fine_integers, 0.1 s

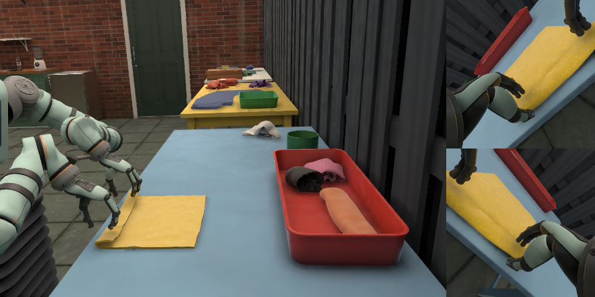R 428 -87 40, 4 0 -100, 100 -3 4, 36, tips 12 15 104, 18 64 105, 4 64 105. L 431 82 41, 3 0 -100, -100 2 -3, 36, tips 12 -15 104, 18 -64 105, 4 -64 105. Base. Camera 740 -810 425, -4 96 -29, 100 3 -4
42764,-8704,4022,22345,21706,367,3605,1241,1505,10410,1799,6370,10519,359,6369,10514,43089,8197,4089,-21847,22205,-335,3601,1217,-1504,10439,1764,-6370,10521,357,-6359,10522,0,0,0

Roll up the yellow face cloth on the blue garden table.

42831,-8752,3522,22349,21708,356,3631,1253,1492,10411,1795,6374,10517,363,6407,10510,42904,8207,3589,-21847,22208,-323,3616,1232,-1483,10440,1761,-6374,10518,361,-6363,10518,0,3,0
